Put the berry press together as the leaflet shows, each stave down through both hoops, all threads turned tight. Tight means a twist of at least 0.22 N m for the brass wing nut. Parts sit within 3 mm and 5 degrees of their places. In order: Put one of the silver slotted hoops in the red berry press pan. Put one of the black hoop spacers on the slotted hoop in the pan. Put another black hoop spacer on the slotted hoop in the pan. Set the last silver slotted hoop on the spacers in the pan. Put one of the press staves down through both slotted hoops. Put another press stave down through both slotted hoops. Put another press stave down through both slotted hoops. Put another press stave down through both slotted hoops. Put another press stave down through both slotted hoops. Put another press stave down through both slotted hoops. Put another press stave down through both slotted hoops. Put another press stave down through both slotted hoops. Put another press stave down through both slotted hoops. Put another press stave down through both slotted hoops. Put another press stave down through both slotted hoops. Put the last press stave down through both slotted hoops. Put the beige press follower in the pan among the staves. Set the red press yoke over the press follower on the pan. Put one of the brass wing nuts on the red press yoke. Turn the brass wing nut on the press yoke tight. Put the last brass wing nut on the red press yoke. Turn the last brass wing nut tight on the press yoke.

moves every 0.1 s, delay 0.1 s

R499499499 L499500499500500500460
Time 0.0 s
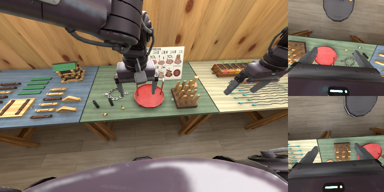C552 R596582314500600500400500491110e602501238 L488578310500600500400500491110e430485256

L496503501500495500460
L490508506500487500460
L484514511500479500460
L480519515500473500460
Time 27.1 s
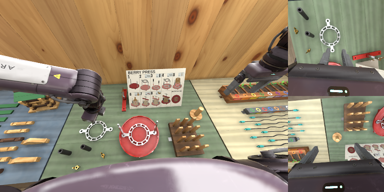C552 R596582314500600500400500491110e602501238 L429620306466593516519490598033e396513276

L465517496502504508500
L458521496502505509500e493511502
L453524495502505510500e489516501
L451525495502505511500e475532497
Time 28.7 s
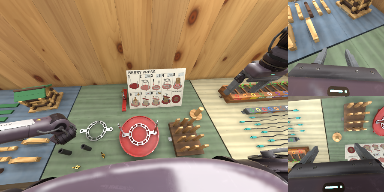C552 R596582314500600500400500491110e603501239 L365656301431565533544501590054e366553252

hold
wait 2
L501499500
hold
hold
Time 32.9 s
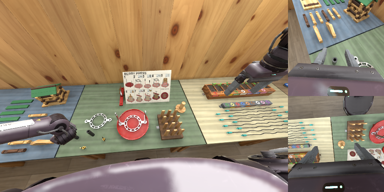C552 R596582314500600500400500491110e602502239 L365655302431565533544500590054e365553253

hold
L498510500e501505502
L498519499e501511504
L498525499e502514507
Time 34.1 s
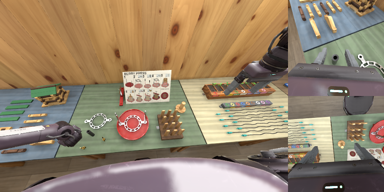C552 R596582314500600500400500491110e603501238 L364671302431565533544500590054e367562255

L502515498501501500500e504510504
L501519498e504512504
L500519498e505514503
L501518498500500500500e504515502
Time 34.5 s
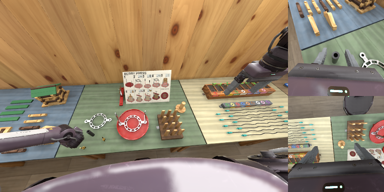C552 R596582314500600500400500491110e603502238 L364677302431564534544500590054e368565255

L501515499e503512502
L500508499
hold
hold
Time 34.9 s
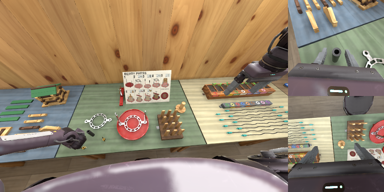C552 R596582314500600500400500491110e603502238 L364683302431564534544500590054e369570256

L500499499500500500460
L500500499500500500460
L500500499500500500460
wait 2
L500499499500500500460
L500499499500500500472
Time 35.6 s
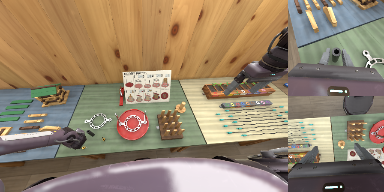C552 R596582314500600500400500491110e603502238 L364683302431564534544500590027e369570256

hold
hold
Le497504490
Le495506483
Le495506482
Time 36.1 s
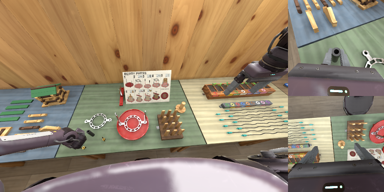C552 R596582314500600500400500491110e603502238 L364683302431564534544500590022e369571254

Le496506484
Le497507484
Le498507485
Le499507486
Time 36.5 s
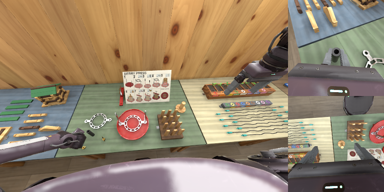C552 R596582314500600500400500491110e603501239 L364683302431564534544500590022e367573247

Le500507488
Le500507487
Le500507487
Le500506488
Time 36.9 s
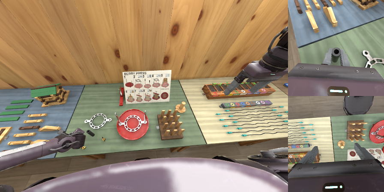C552 R596582314500600500400500491110e603501239 L364683302431564534544500590022e366576241

Le501507489
Le502509490
Le502508489
Le502508489
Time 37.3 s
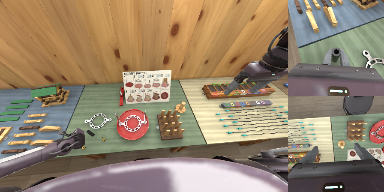C552 R596582314500600500400500491110e603501239 L364683302431564534544500590022e367579236

Le503509489
L501497499e502507489
L501487499e499498491
L502474500
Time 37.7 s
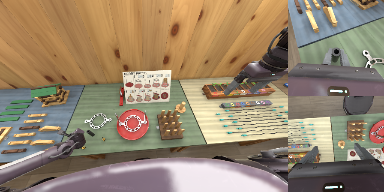C552 R596582314500600500400500491110e603501239 L364683302431564534544500590022e367582231

L505462501500502500500
L511455501500503500500
L518453503500505500500
L524455505500507500500
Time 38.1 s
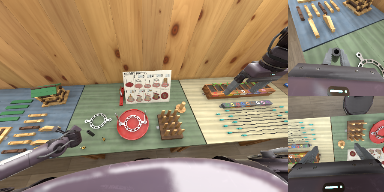C552 R596582314500600500400500491110e603501239 L367668302432564536547500588022e365573227

L530457507500508500500
L536461508500510500500
L540465509500511500500
L543468510500512500500e515549489
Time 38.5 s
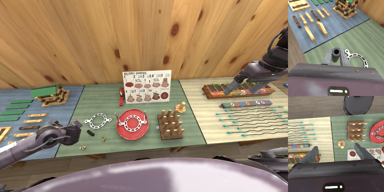C552 R596582314500600500400500491110e602501239 L382647306439565546560500580022e364573223

L545470510500513501500e521556488
L547472511501514501500e526554491
L549477511501514500500e528549498
L550478512501514500500e528543506
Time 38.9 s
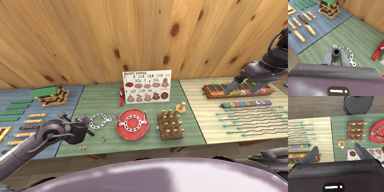C552 R596582314500600500400500491110e603501239 L400636310448565556573500569022e372591219

L551481512500515500500e527536513
L550484511500515500500e525530517
L543488510500512500500e521523518
L536491508500510500500e518518517
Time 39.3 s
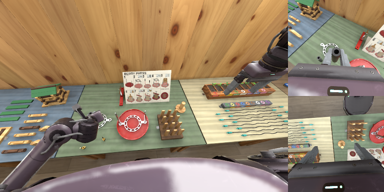C552 R596582314500600500400500491110e602501239 L422628315461564566586500551022e384608223

L535491506500511500500e518516517
L538491507501512499500e521516519
L544490509500513499500e525517523
L551489510500514500500
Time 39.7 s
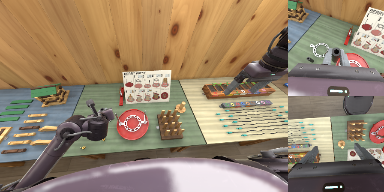C552 R596582314500600500400500491110e602501239 L439624319472564572593500536022e393616230

L554489510500515500500
L554490510500516500500
L555491510500516499500
L554492510500516499500
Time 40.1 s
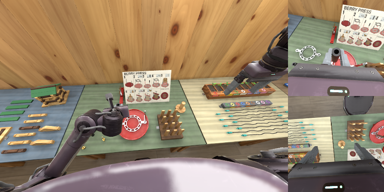C552 R596582314500600500400500491110e602501239 L462619323488564576599501515022e406622242

L554495510500516499500
L553499509501515499500
L547505507501514499500
L537512506500511499500
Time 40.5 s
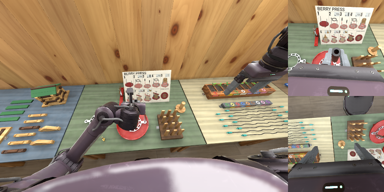C552 R596582314500600500400500491110e602501239 L486618328507564576600500491022e416621256

L520517503499507500500
L505518500
L498512498
L497504499
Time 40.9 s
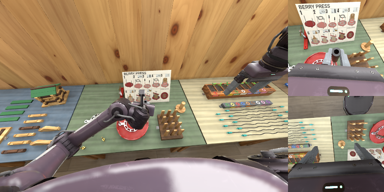C552 R596582314500600500400500491110e602501238 L497624329515564575598500480022e412611271

hold
hold
L500505498
L499511498501500499500
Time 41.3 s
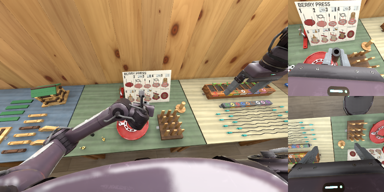C552 R596582314500600500400500491110e602501238 L497625330515565575598500480022e410609272

L498512499
L497511499
L498512498
L499513498
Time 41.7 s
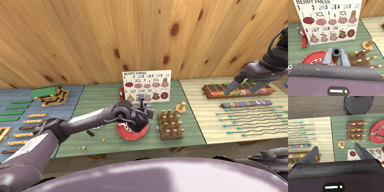C552 R596582314500600500400500491110e602501238 L497631329516564576598499480022e405599280

L500513498
L500511499
L499505499
hold
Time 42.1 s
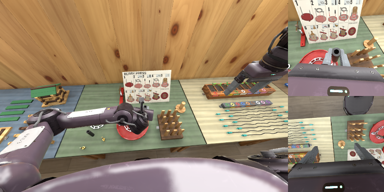C552 R596582314500600500400500491110e602501238 L497636329516564575598500480022e403590285

hold
hold
hold
hold
L500511499
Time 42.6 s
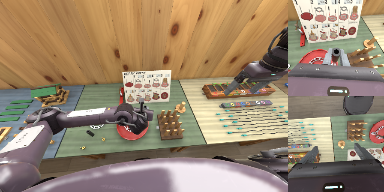C552 R596582314500600500400500491110e602501238 L497637329516564575598499480022e403590285

L500524499
L499532499499500500500
L499536499
L499538498
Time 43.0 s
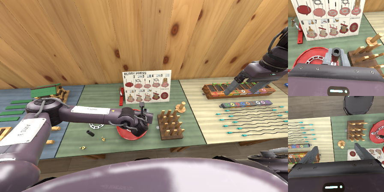C552 R596582314500600500400500491110e602501238 L497648329515564575598499480022e406581291

L499538498
L498535499
L498532499
L499525498
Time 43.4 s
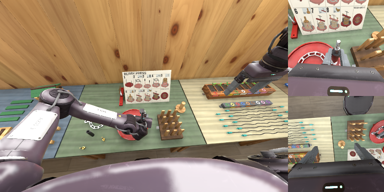C552 R596582313500600500400500491110e602501238 L497666330516565575598499480022e417576297

L499517498
L499512498
L499510499
L499506499
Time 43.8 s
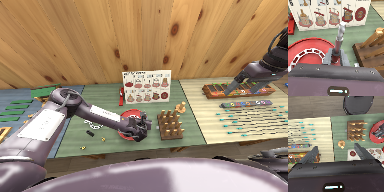C552 R596582313500600500400500491110e602501238 L497672329516565575598499480022e420577298

hold
hold
L499499499
hold
hold
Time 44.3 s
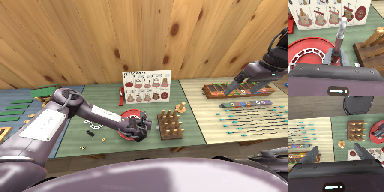C552 R596582314500600500400500491110e602501238 L497673330516565575598499480022e421578298

hold
L499499499500500500524
hold
hold
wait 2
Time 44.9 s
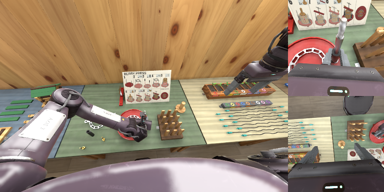C552 R596582313500600500400500491110e602501238 L497673330515565575598499480023e421578298

hold
hold
hold
L499496499
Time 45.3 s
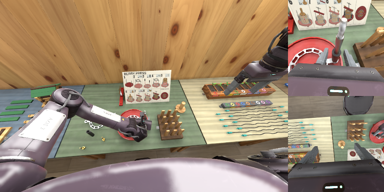C552 R596582313500600500400500491110e602501238 L497673330515565575598499480046e421578298

L499486498
L499474498
L499464498
L499456499
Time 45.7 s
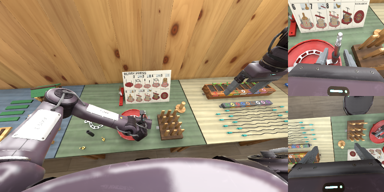C552 R596582313500600500400500491110e602501238 L497665329515565575598499480046e417576297

L499449499
L499448498500499500500
L498453499
L498458499
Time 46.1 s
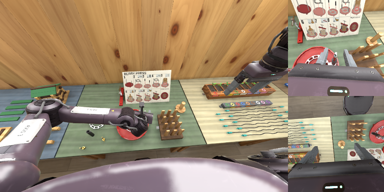C552 R596582313500600500400500491110e602501238 L497644329515565574598499481046e405582290

L498461499
L498464498
L497465498500499500500
L495466497499498500500e547558448
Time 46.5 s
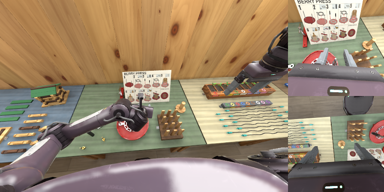C552 R596582314500600500400500491110e602501238 L496627329515565574598500481046e407604276

L491468496499497499500e552544449
L486474495498496499509e547528458
L477491494497494499500e526516468
L468507492495491498500e504509473
